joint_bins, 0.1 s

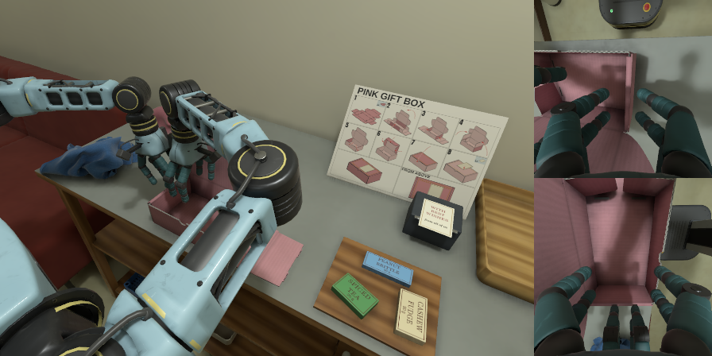R joints 104 10 -96 79 104 -89 -112, 480 19 132, 0 0 -100, -100 0 0, 81, tips 19 -48 131, 19 49 131, -19 48 131, -19 -48 131. L joints 97 43 -92 101 101 -81 -32, 478 110 112, 1 -22 -98, 1 98 -22, 35, tips 19 26 131, 19 -26 131, -19 -26 131, -19 26 131. Torso joints 603. Base. Camera 63 -389 614, 70 34 -63, 48 -88 5

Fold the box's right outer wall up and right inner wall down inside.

129 149 126 143 129 132 123 131 128 132 128 128 124 128 128 125 128 128 132 128 131 120 126 127 122 122 114 81 128 128 128 128 128 128 128 128 128 128 128 128 128 128 128 128
